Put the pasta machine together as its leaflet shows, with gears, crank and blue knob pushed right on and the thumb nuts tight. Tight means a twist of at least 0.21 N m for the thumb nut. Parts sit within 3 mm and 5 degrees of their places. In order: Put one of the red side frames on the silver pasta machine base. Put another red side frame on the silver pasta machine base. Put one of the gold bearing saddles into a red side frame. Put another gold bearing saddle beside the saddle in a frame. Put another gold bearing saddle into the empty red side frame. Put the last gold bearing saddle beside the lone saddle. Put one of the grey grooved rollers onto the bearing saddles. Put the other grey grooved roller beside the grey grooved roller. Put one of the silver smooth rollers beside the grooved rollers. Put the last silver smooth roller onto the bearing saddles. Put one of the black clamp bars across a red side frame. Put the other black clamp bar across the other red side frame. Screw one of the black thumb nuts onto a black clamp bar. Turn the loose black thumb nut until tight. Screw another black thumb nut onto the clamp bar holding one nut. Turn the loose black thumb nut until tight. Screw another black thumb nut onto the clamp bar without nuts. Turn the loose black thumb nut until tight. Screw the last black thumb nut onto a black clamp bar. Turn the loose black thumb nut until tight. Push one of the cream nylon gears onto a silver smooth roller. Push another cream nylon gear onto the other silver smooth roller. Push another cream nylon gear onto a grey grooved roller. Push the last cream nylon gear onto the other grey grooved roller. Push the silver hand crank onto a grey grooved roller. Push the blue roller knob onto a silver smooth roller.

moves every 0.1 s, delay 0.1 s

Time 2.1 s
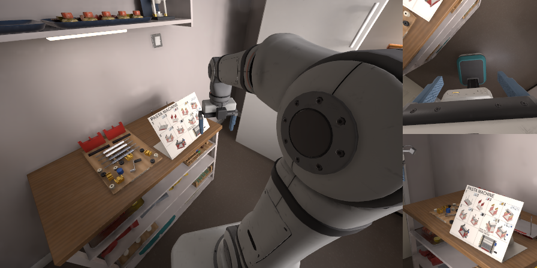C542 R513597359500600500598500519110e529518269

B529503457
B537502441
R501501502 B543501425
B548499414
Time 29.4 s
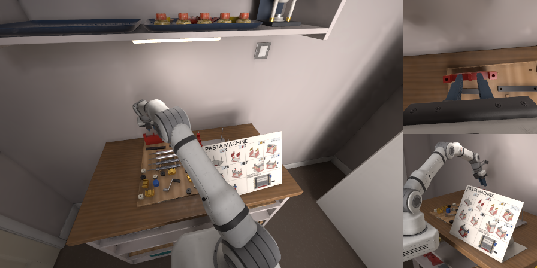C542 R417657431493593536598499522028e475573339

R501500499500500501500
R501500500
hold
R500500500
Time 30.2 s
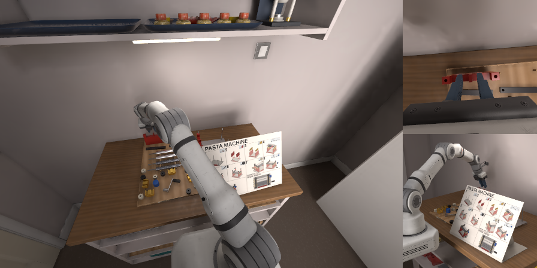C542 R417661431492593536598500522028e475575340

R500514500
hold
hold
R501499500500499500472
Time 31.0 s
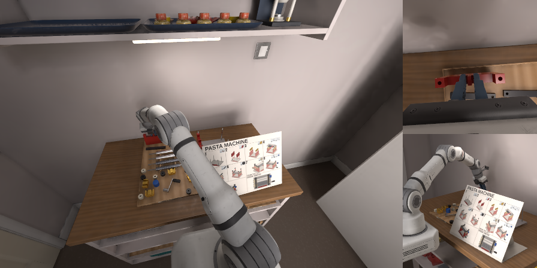C542 R417667431492593536597500522008e474577341

hold
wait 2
R500487499500501500500
R502474499
R509459499500505500500
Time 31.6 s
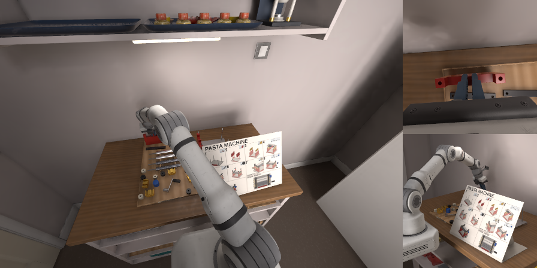C542 R418667431492593536598500522008e474577341

R520453498499509500500
R533455498498513500500
R544461497498516501500
R551468496499518501500
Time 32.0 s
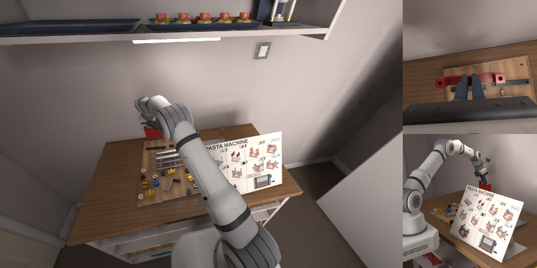C542 R425650430496594535599500511008e479567338

R553473495499520500500
R552478495498520500500
R551481497498520500500
R550483497499520500500
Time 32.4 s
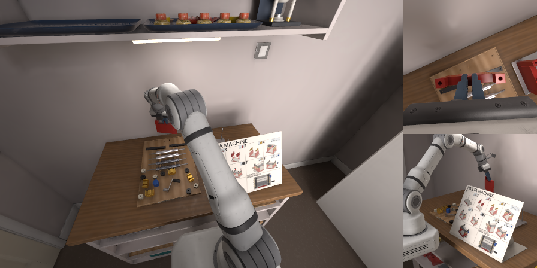C542 R445639429505594533599501484008e489555334

R549485496499521499500
R548486495499521499500
R547487495500520500500
R547488496500520500500
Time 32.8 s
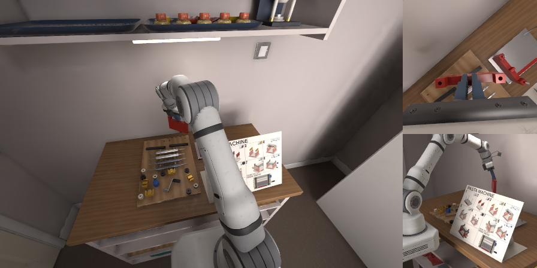C542 R465634427514595529590499457008e497548332

R547489496500520499500
R547491496500520499500
R548491495500520499500
R550491494500520499500
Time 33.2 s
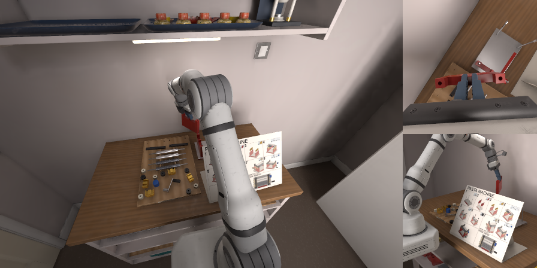C542 R485630426522595524574499433008e505544330

R551492495501520499500
R553493496501520498500
R555495495501520498500
R557497495501519498500
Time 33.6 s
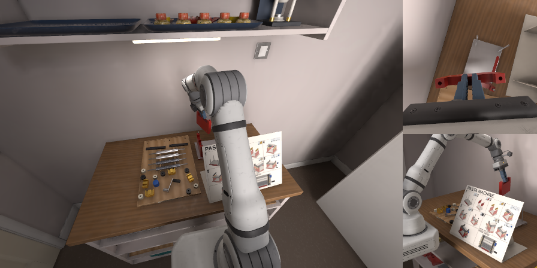C542 R505627424529594517552499415008e512541330

R558499494501518498500
R555505494501516498500
R549511495501513499500
R533516497501508499500
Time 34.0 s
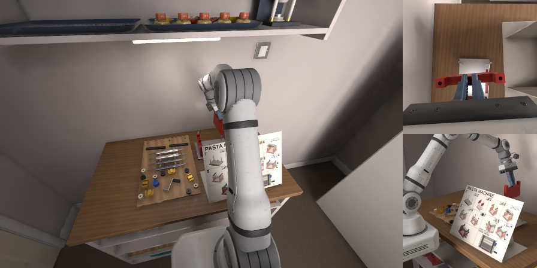C542 R529628422535593510529499404008e520540330

R516517498500504499500
R503511499500502499500
hold
hold
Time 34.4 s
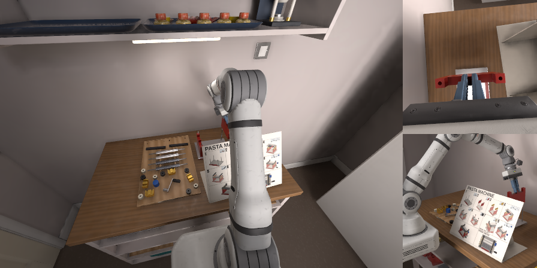C542 R538634421537593507521499402008e524542332

hold
R500500500
R500502499
R500504499
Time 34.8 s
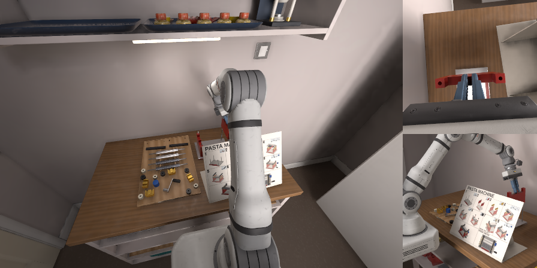C542 R538634422537593507521499402008e524542332

R499504499
R499504499
R500504499
R500504499
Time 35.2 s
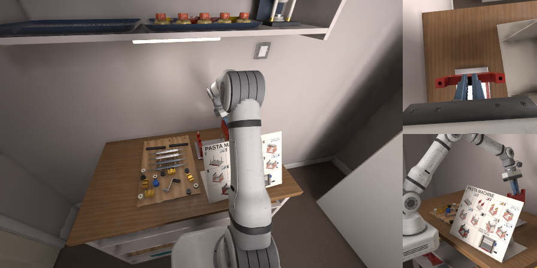C542 R537637421537593507521499402008e524543333

R500504499
R500504500
R500504500
R500504500
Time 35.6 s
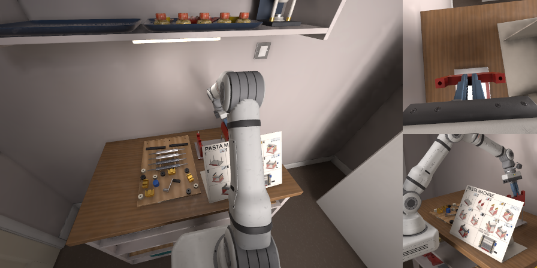C542 R538639421537593507521499402008e523543334

R500502500
R500500501
R499500501
R498500500
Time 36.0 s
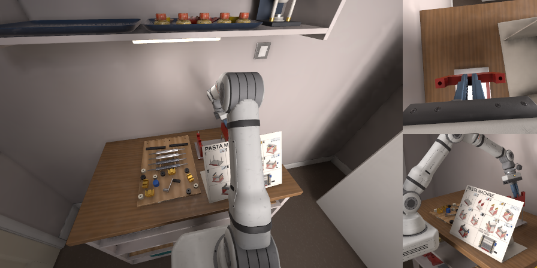C542 R538640421537593507521499402008e523544335

R498500499
R499500498
R501500498
R502500498
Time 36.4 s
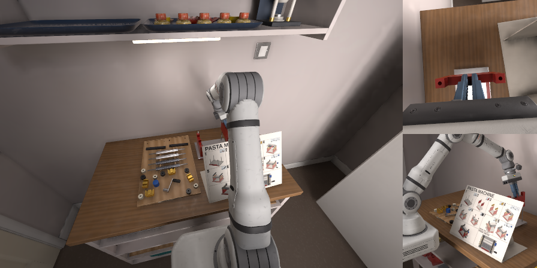C542 R537640421538592507521499402008e523544334

R503500500
R502499501
R500500502
R499501500
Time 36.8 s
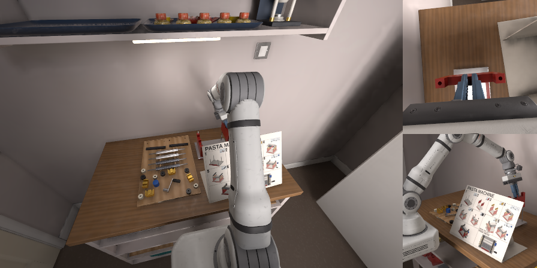C542 R538641421536593507520499402008e524544334

R499502499
hold
hold
R499501500
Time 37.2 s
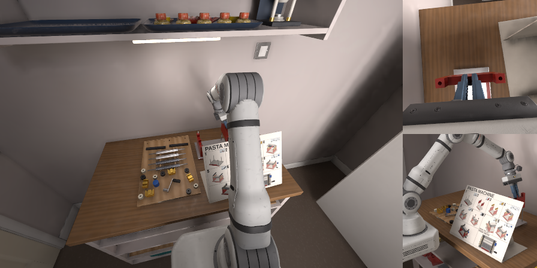C542 R538642421537593507521499402008e523544335

R499512500
R500525500
R500534500
R500535500
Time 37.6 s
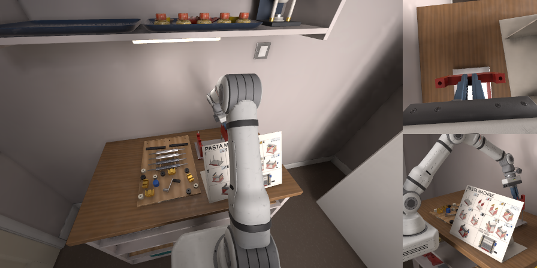C542 R538647421537593507521499402008e523546337

R500533499
R500530499
R500522500
R500513499
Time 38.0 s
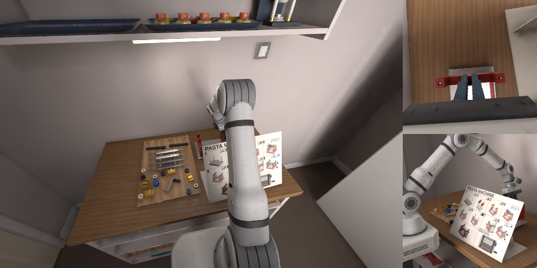C542 R538661421537593507521499402008e523551342

R499504500
R499501499
R500499500
hold
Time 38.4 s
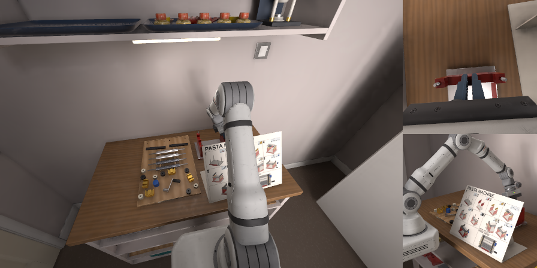C542 R538665421537593507521499402008e523553344

R500499500500500500510
hold
hold
R500500499
R500499499
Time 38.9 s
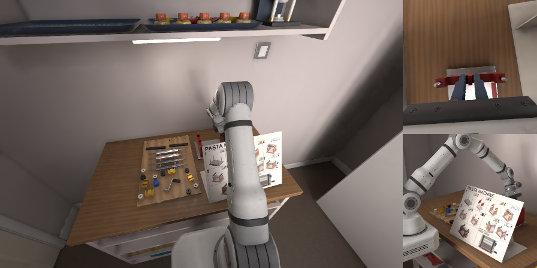C542 R538665421537593507521499402018e523553344

R498489499
R496477499
R496464498
R495456497500500501520
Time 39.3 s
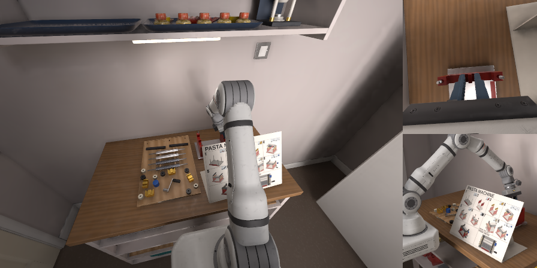C542 R537661421537593507521499402018e522551342

R488454490500499503500
R479457482500499504500
R468466473501499504500
R461476469501499504500
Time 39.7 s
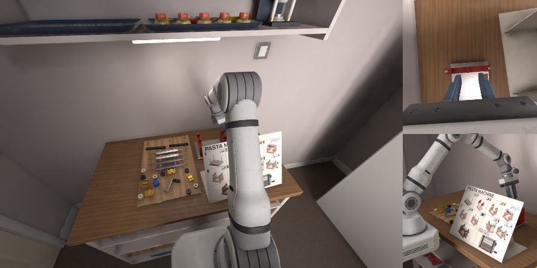C542 R532644417534594508522500402038e522542332

R457487466500498505500
R455494464500498506500
R455501463500499506500
R455505463499499506500
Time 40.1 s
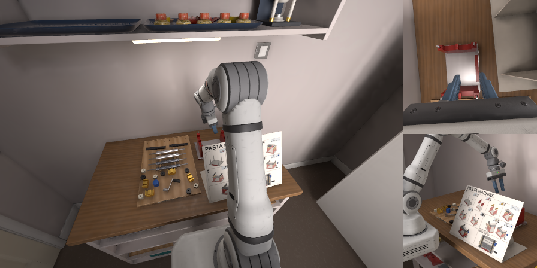C542 R515637404527596510524503403038e517533320

R455509464499499506500
R455511465499499506500
R456513464499500506500
R456515464498500506500
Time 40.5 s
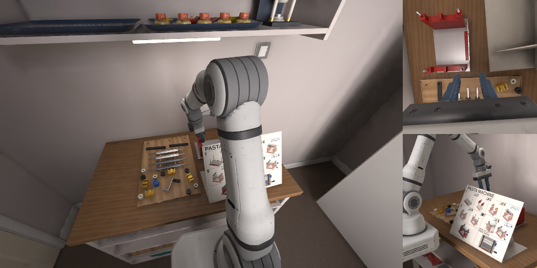C542 R497640389520598510525505403038e513530312

R457517465498500506500
R457518465498499506500
R457519465498500506500
R457520465498500505500
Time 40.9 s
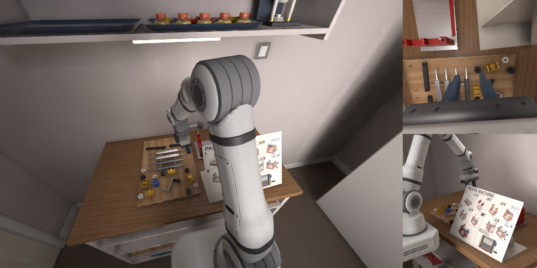C542 R477647373511599508525505403038e506529307

R458521465497500505500
R458522465497500504500
R459522466497501504500
R458523466498501504500
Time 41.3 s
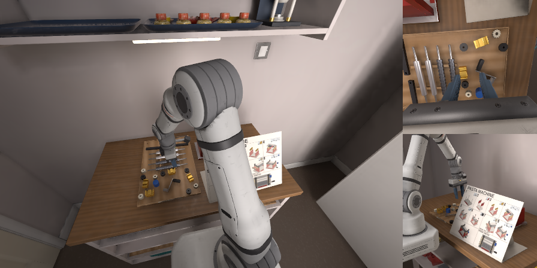C542 R462655360506600505524503403038e499530306

R459523466498501503500
R460523466498501503500
R460524467498501502500
R463525469498500502500
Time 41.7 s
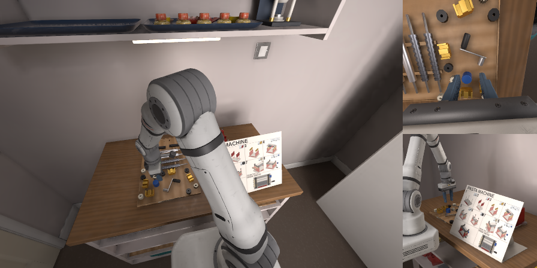C542 R446664346502600502523501403038e489534305

R471524476
R481520484499500501500
R491512492499501501500
hold
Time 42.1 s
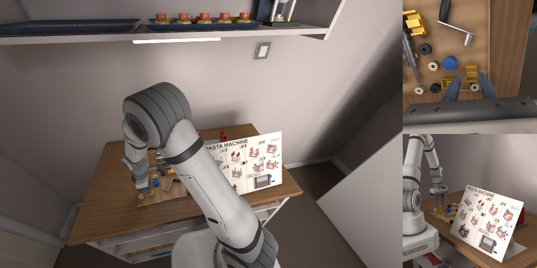C542 R434674336501600500523500403038e478540304

hold
hold
hold
R501510500
